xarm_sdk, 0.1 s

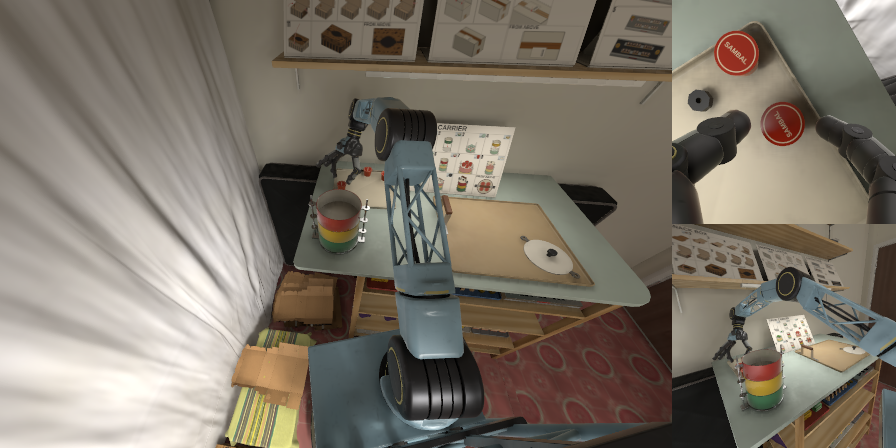R 852 11 76, -30 32 -90, 76 65 -2, 56, tips 0 -41 176, 30 124 157, 0 38 178, -30 125 156. Base. Camera 17 190 697, 66 -12 -74, -18 -98 0
arm.set_servo_cartesian([852.4, 10.8, 76.3, -178.5, -25.6, 129.5])
arm.set_gripper_position(311)
arm.move_thumb(0.0, -41.0, 175.5)
arm.move_index(30.3, 124.4, 156.8)
arm.move_middle(0.0, 38.0, 177.7)
arm.move_ring(-30.3, 125.1, 156.4)
base.move(0.0, 0.0, 0.0)

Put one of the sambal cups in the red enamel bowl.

arm.set_servo_cartesian([853.1, 8.7, 60.1, -178.4, -25.6, 129.5])
arm.set_gripper_position(310)
arm.move_thumb(0.0, -41.3, 175.8)
arm.move_index(30.3, 124.7, 156.6)
arm.move_middle(0.0, 38.0, 178.1)
arm.move_ring(-30.3, 125.0, 156.5)
base.move(0.1, 0.0, 0.0)
